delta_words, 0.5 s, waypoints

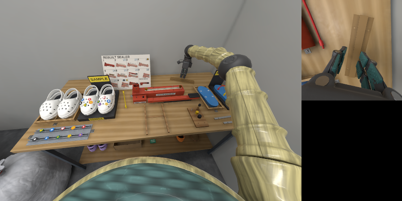R 325 532 886, -1 100 -1, 42 1 91, 39. Base. Camera 609, 0 71 70, 100 0 0

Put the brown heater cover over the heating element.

R right 6 down 20 away 16 ccw 7 open 3 B500500500
